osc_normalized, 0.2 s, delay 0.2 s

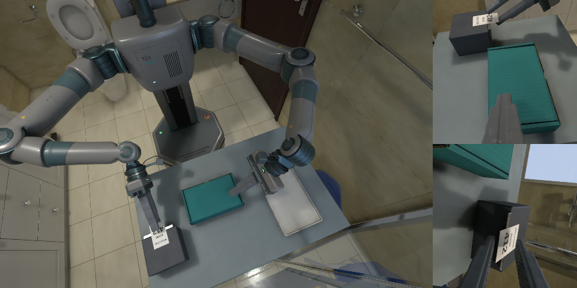R 743 -206 84, 89 1 -46, 46 1 89, 32. L 743 75 106, 0 -71 -71, -100 0 0, 0. Base. Camera 903 -8 797, -46 12 -88, 35 93 -6

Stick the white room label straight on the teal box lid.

[0.000, 0.000, 0.000, 0.000, 0.000, 0.000, 1.00, 0.000, 0.000, 0.000, 0.000, 0.000, 0.000, 1.00, 0.000, 0.000, 0.000]
